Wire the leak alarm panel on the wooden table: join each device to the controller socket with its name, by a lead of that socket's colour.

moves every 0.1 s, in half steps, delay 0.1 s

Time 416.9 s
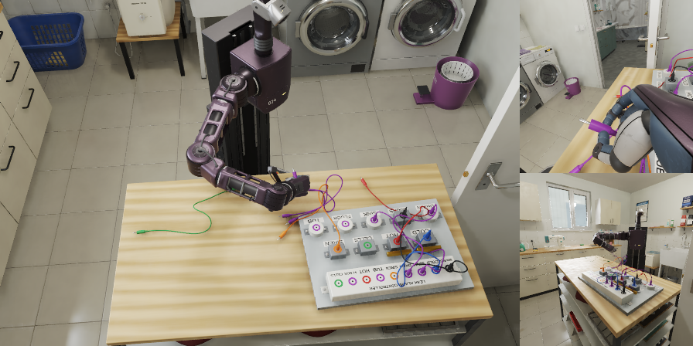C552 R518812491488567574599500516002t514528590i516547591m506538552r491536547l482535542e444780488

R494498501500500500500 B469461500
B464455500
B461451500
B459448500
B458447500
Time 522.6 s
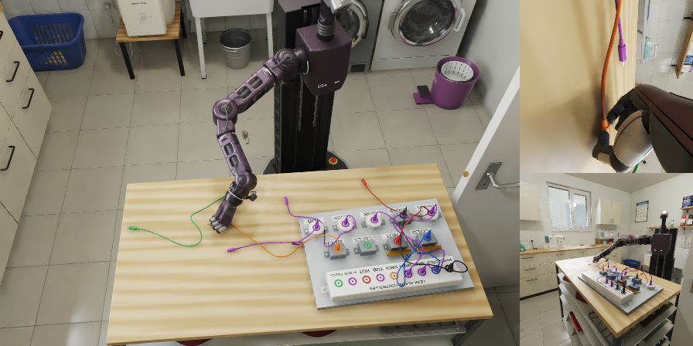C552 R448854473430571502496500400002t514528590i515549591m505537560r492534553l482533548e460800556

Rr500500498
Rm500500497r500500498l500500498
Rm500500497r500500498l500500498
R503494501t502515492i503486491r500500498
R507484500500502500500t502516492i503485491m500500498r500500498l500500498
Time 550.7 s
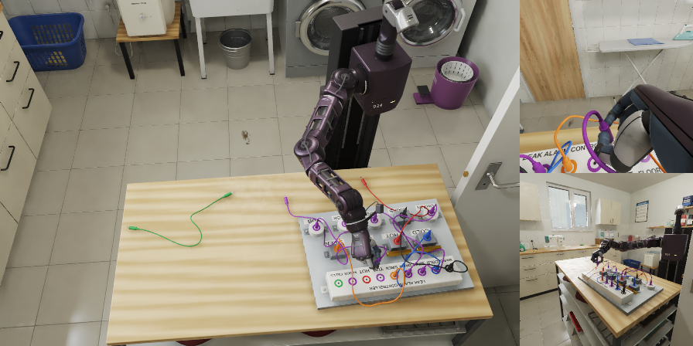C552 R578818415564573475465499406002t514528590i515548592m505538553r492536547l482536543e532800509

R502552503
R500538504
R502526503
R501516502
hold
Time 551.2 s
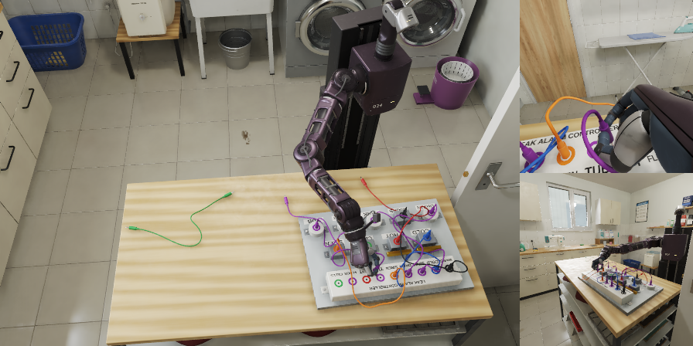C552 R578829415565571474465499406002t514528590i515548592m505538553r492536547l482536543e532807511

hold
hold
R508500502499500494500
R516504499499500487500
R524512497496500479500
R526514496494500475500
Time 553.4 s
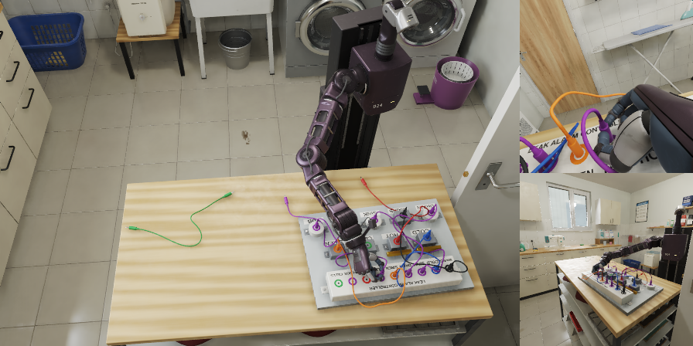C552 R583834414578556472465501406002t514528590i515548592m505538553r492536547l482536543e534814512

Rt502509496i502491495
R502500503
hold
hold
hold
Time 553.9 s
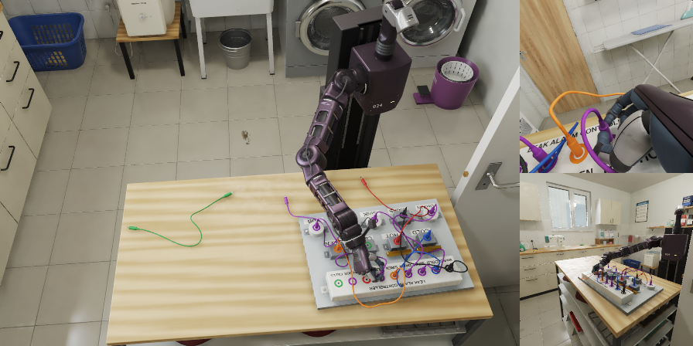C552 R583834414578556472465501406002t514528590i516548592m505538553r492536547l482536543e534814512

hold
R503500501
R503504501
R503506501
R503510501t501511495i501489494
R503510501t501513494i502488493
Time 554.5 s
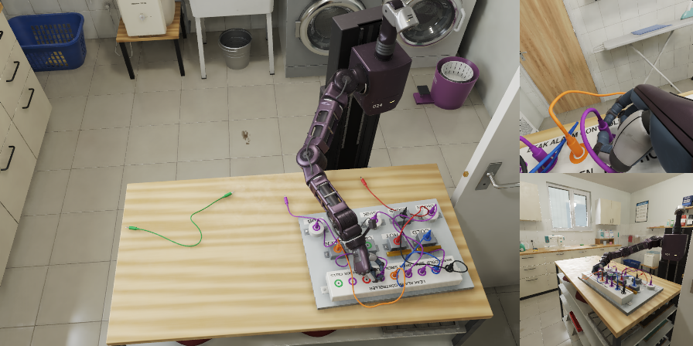C552 R583835414578556472465501406002t515528590i516548592m505538553r492536547l482536543e534814512

R501510502t502515492i501487491
Rt502517491i500486490
Rt502518490i503484489
hold
hold
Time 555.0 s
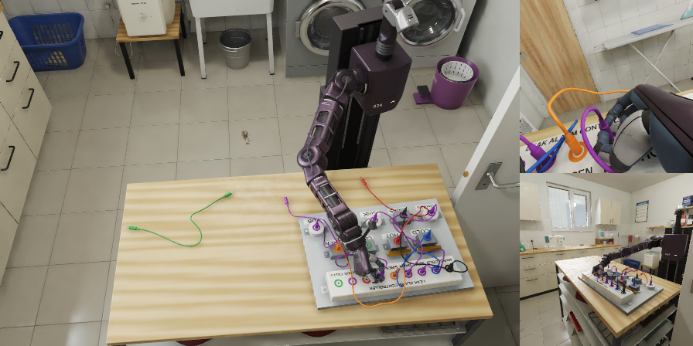C552 R583836414578555471465501406001t515528590i516547592m505538553r492536547l482535542e535814512

R501502502t502517491
R501498502t501513493i502489492m500499502r500499501l500499501
Rt500504498i500499497m500498506r500499503l501498505
Rt500497500i499506499m500499506r500497506l500499505
R499492503t500496501i499507500m500499507r500498507l500499506
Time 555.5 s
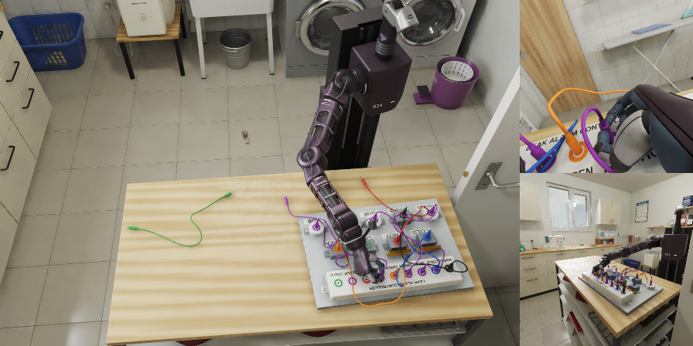C552 R584836414578556472465501406001t515528590i515549591m505536556r492535549l482534545e535814512

R498486501t500495501i499506501m500500504r500499505l500499505
R498480501t500497500m500500502
R498478501t500499500i500501500m500501502
Ri500499500
Rt500501500
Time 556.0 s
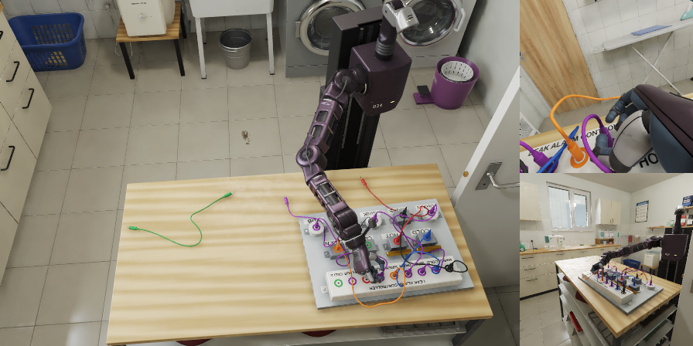C552 R583833413578556472465501406009t515524590i515555592m505536562r492534555l482533551e534813512

R502498503l500500499
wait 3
R503498501t500504500i501494500
R504498500497500499500
Ri501494500
Rt500502500i501494500
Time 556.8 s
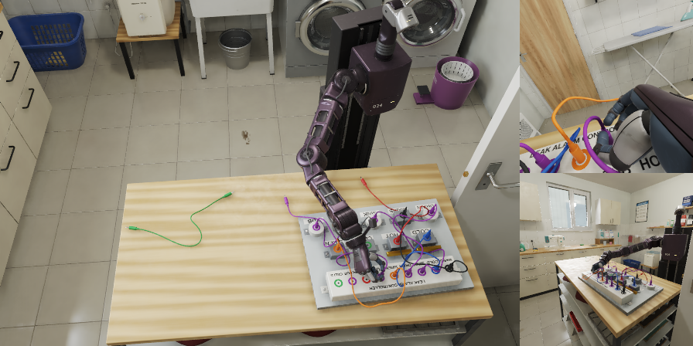C552 R583832413578555471465501406003t515528591i515549592m505537563r492534555l482533550e534813511

Rt500497500i501494499
Ri501494499
Rt500499499i500499499
Rt501508497i501494496m500500498r500500499l500500499
Rt501515493i502489492m500500497r500500498l500500498
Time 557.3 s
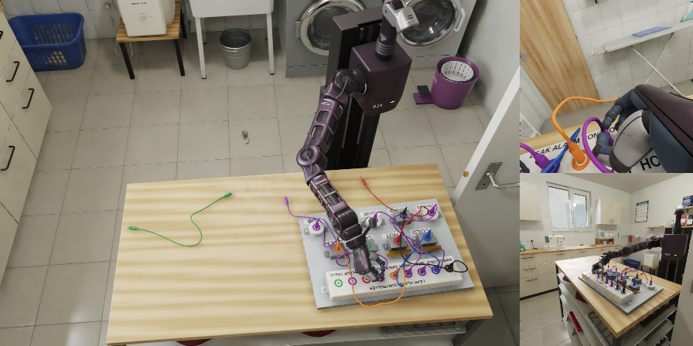C552 R583832413578555471465501406001t515526590i516543592m505537563r492534555l482533550e535813511

Rt502519490i503485488r500500497l501500498
Rt502519490i503484488m500500497l501500498
R499498503t502519489m500500497r500500498l501500498
R498500504t502515492i503487491r500500498
R498502504t501510495i502491494m500500497r500500498l500500498
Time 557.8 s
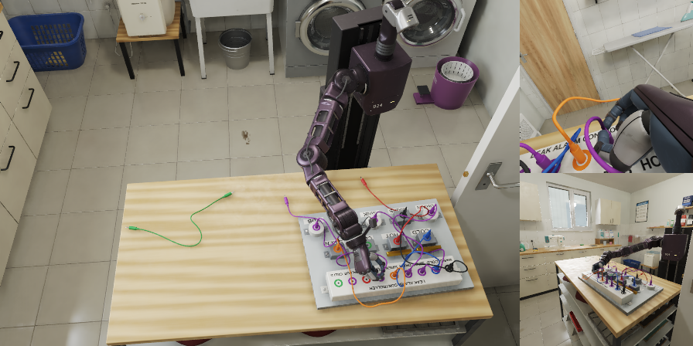C552 R583832413578555471465500406000t515529591i516543592m505537558r492533552l483533547e535813511

R500508504t501511495i502490494r500500498
R500512504t501513494i502489493m500500498r500500498l500500498
R501516502t502514493i503487491m500500498r500501498
R501520502t502515492i503486490m500500498l500501499
R503524501t501517490i503484488m500500498l500501499
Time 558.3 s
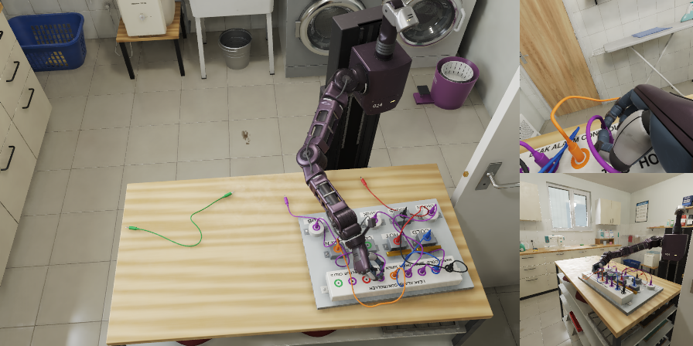C552 R583833413579554471465500406000t515530590i516543592m505537555r492534549l482533544e534813512

R503526501t502518490i504483487m500501498r499501499
R500530500l500501499
R500526500
R498526501r500501499
hold
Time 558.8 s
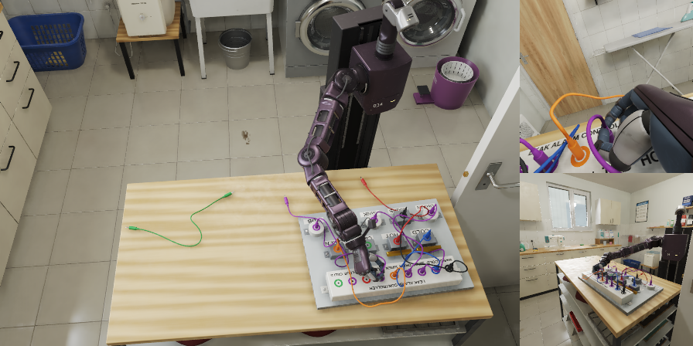C552 R583834413579554470465499406000t516530589i516543591m505538552r491535548l482535543e535814512

hold
R498510501t501515492i503486490m500500501r500501500
R498496501t500507497i501496496m500499504r500499503l501499502e490488499
R498494501t499496501i499509500m500499507r500498507l500499504
Rt499492501i498514500m500500506r500499505l500499506
R493494504t499491501i498514500m500500505r500500503l500499505
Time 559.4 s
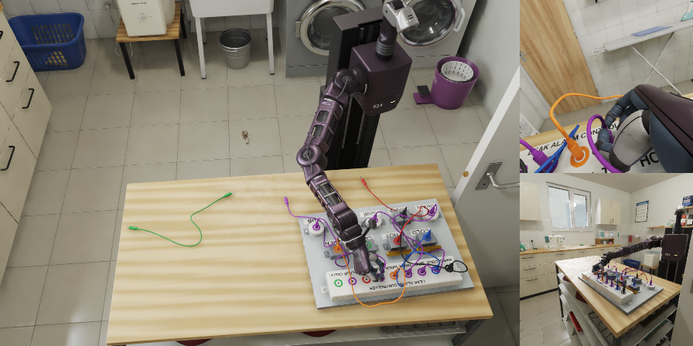C552 R583834413578555471465500406000t515529590i516545591m505537556r492534550l482534545e534813511

R486492508i499508501m500500504r500500502
R473488514t499498500i499502500
R462482519r500500502
R459474521t500501500i500499500
R460464520r500500501
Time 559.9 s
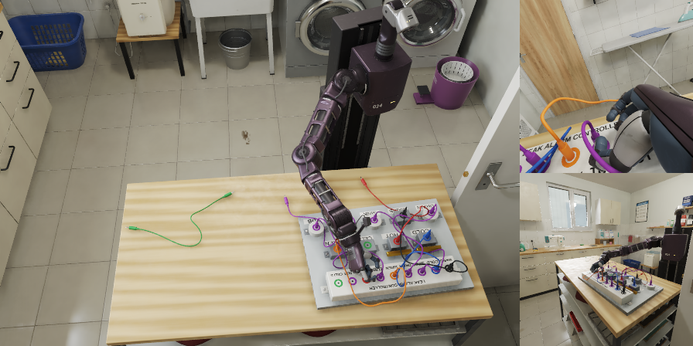C552 R578832415578555471465501406013t514521590i514557591m505537562r492534554l482533550e529812513

R470446516
R477430512
R488418507
R496420505
R500434504
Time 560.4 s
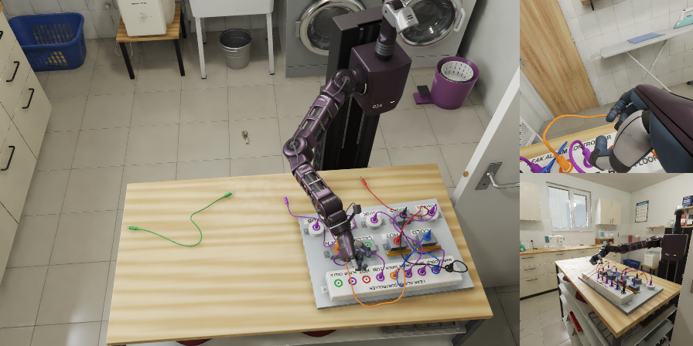C552 R570818418578555471465500406012t514522591i514557591m505537562r492534555l482533550e523807516

R502452503
R502474503
R501490502
hold
hold
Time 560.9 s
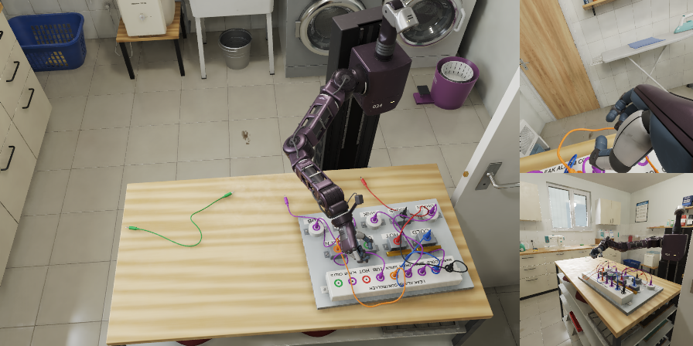C552 R570808418578555471465501406012t514522591i514557591m505537562r492534555l482533550e523803515

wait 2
B500500501
B499498508
B497494522
B495489538
B493485552
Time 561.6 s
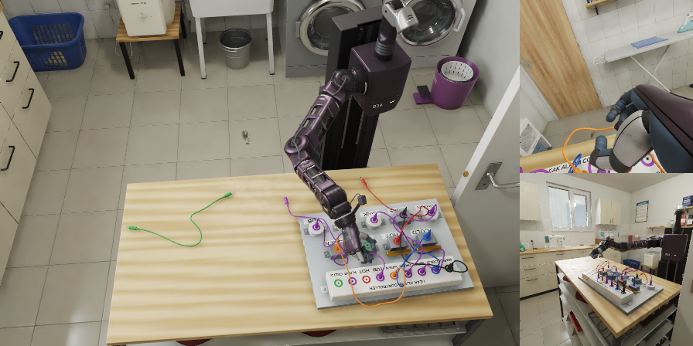C552 R575808417579555473468500405012t514522591i514557591m505537562r492534555l482533550e525803513

B491482561
B490480569
B491479571
B491479571
B492481567
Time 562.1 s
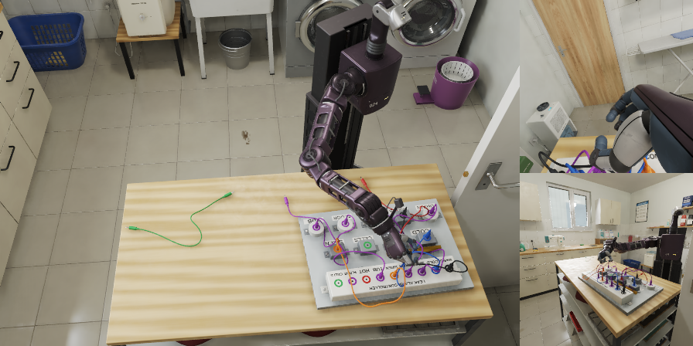C552 R608808418583555492490500400012t514522591i514557591m505537562r492534555l482533550e538803499

B492484558
B494487546
B496491531
B498496516
hold
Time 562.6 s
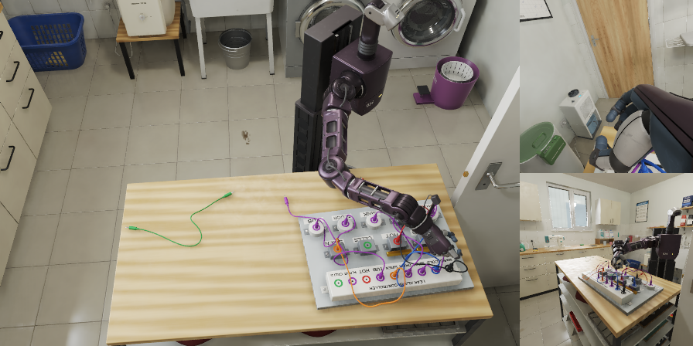C552 R636808424583555508510500400012t514522591i514557591m505537562r492534555l482533550e551803490

hold
hold
hold
R495498510
R490496525498496501500
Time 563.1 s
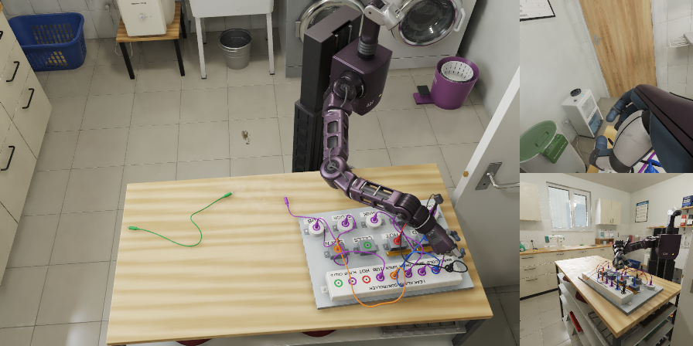C552 R637808424583555509510500401012t514522591i514557591m505537562r492534555l482533550e552803490

R480496543497490502500
R472496557495484503500
R463498570493476504500
R457498578491470505500
R454496582490466506500
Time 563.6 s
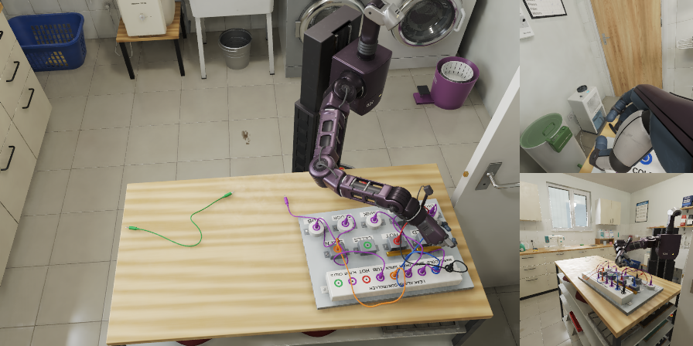C552 R632808435581557515520497402012t514522591i514557591m505537562r492534555l482533550e541803492

R454498582490462506500
R454498582490460506500
R453498580490460506500
R454496582488462507500
R454496582488460507500
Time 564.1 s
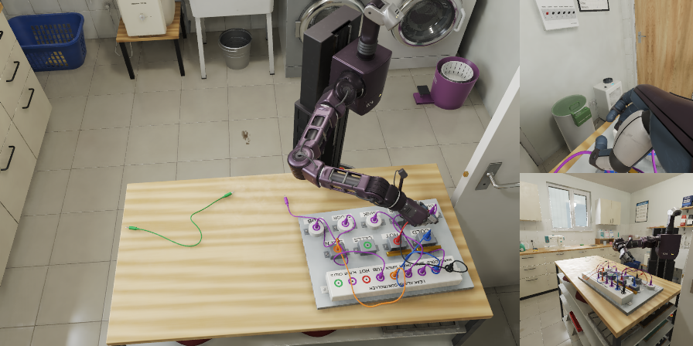C552 R620808455570563533548491413012t514522591i514557591m505537562r492534555l482533550e524799498

R454498582491460508500
R456498581491460508500
R454498582490462506500
R456498581488462507500
R454498582488462507500
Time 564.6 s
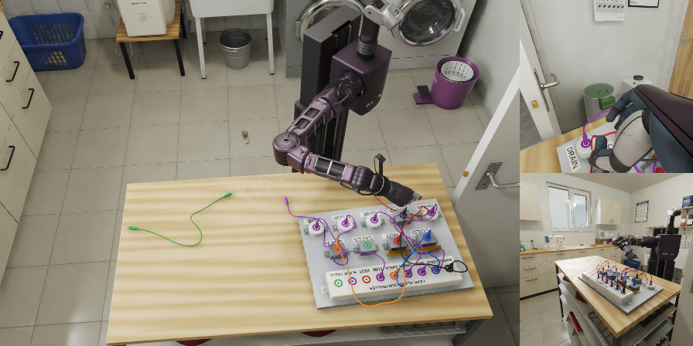C552 R608808475553571546574488434012t514522591i514557591m505537562r492534555l482533550e512789506

R455498584490460506500
R456498581490460506500e474472530
R456498581490460506500e473474533
R458502580490462506500e478478530
R460508576491462508500e482476528
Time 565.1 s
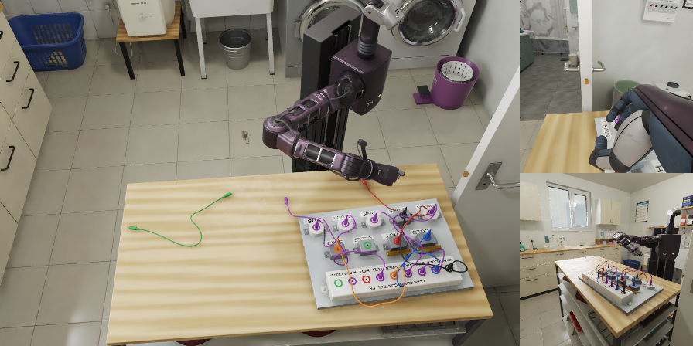C552 R596808495533578553592487462012t514522591i514557591m505537562r492534555l482533550e504778514

R466520563488460507500e489490516
R475536551488460507500
R485556533490462506500
R493572519491462508500
R500584507489462509500
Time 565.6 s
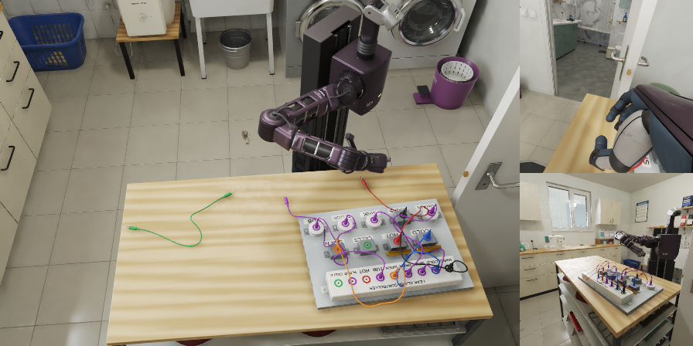C552 R587815510511585552599491494012t514522591i514557591m505537562r492534555l482533550e502776517

R504590502488464507500
R504590502488466507500
R504586502490468506500
R504572502491474505500
R504558502493482504500
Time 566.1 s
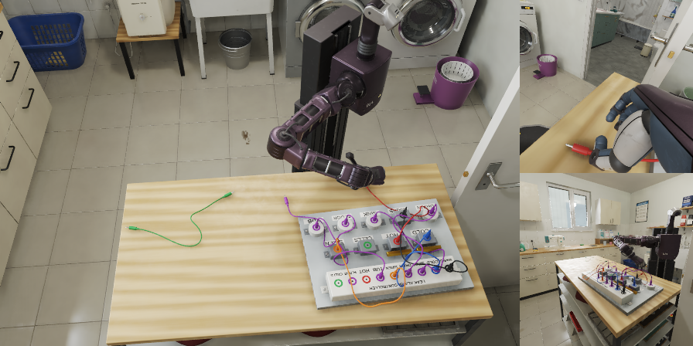C552 R587837510491589545597497525012t514522591i514557591m505537562r492534555l482533550e509788508

R502540503497490502500
R501526502498496501500
hold
hold
hold
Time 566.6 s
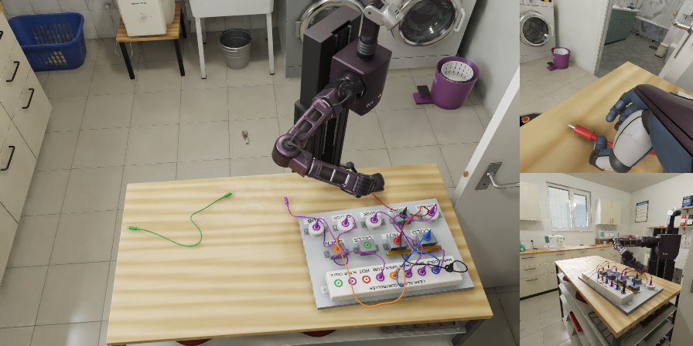C552 R587847510485590542594500534012t514522591i514557591m505537562r492534555l482533550e512793505

hold
R501500502
R500502504t500502499i500498499
R500508512t500505498i501495498m500500498r500500499l500500499
R498516520500498500500t500502499i500498499m500499500r500499500l501500500
R497526525t501506498i501495498m500500498r500500498l500500499
R497530523t500500501i500499501m500500501r500500501l500500501
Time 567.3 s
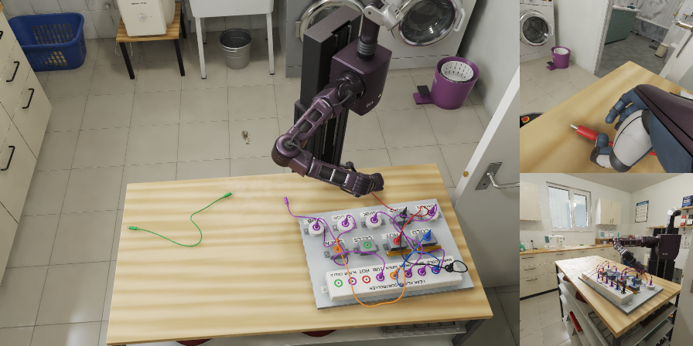C552 R586848512485590541594500534007t514525589i515554590m505537561r492534555l482533549e512793506

R499530517t501504499i501495499m500500499r500501499l500500499
R501526509t499497502i499503502m500500502r500500501l500500501
R502518503
R501512502
Rt500498500
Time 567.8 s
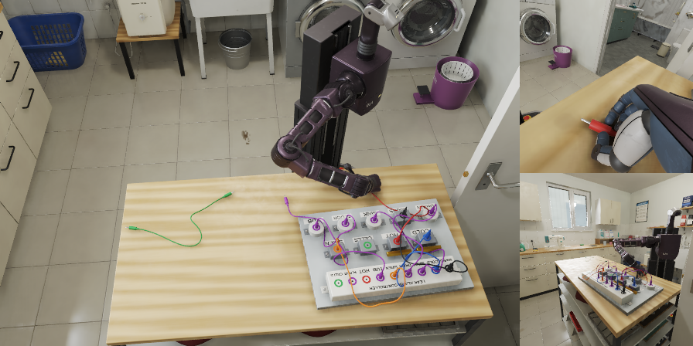C552 R586855515485590541594500534006t514526590i515553591m506537562r492534555l482533550e512794505

Rt500498501
Ri500502501
Rt500497502
Rt500503501i500496501
R500500500
R498498501
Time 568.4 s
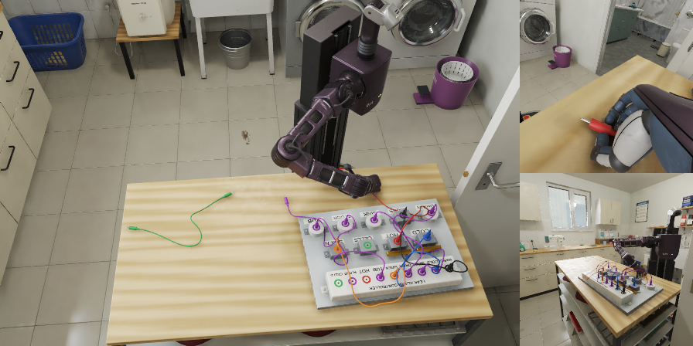C552 R586855515485590541594500534006t515526590i515553591m506537563r492534555l482533550e512794505

Rt500503500i501495500
Ri500497500
Rt500501499i501497499m500500499
Rt500506497i501492496m500500497r500500498l501500498
Rt501510494i502489493
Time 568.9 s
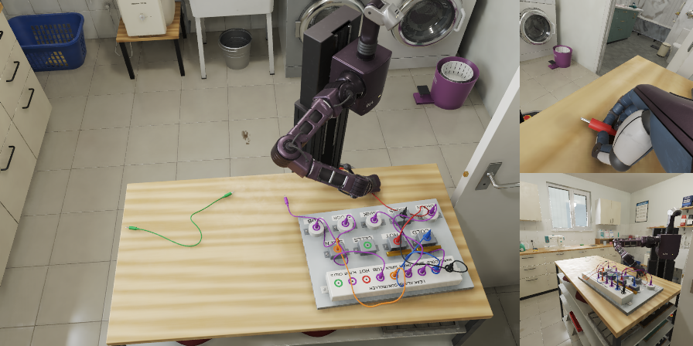C552 R586855515485590541594500534002t515528590i515549592m506537562r492534555l482533550e512794506

Rt501508496i502491495m500500497r500500497
Rt500505498i501495498m500500497l501500498
Rr500500498
R503500501m500500497r500500498l500500498
Rt501505498i501494497r500500498l500500498
